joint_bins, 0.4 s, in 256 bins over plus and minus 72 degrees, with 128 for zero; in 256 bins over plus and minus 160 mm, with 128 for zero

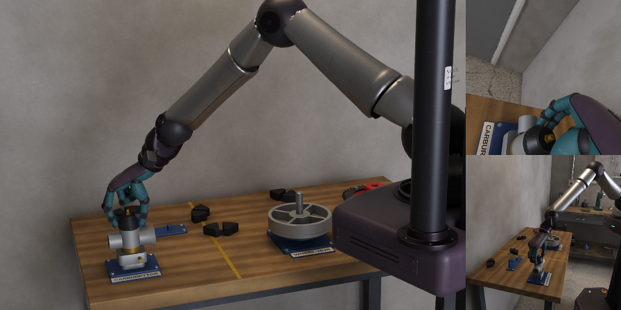R joints -19 59 4 72 39 19 -59, 653 296 933, -1 0 -100, 70 71 -1, 40, tips 14 19 124, 24 74 125, 6 74 125, -10 41 58, -21 40 52. Torso joints 779. Camera -779 991 1563, 79 -54 -30, -57 -82 -4

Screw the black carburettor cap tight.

78 141 61 129 139 136 211 67 128 128 128 128 128 128 128 128 128 127 129 127 128 129 127 128
